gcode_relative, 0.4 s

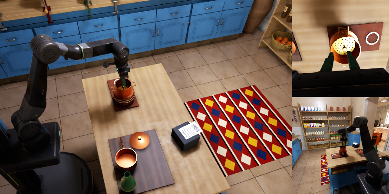R 594 179 192, 0 0 -100, -9 100 0, 36. Base. Camera 488 -834 1212, 16 64 -75, 98 -22 2

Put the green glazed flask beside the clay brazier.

G91 G1 X-11.8 Y-90.3 Z18.5 A0.0 B-0.1 C-0.5 S46.9
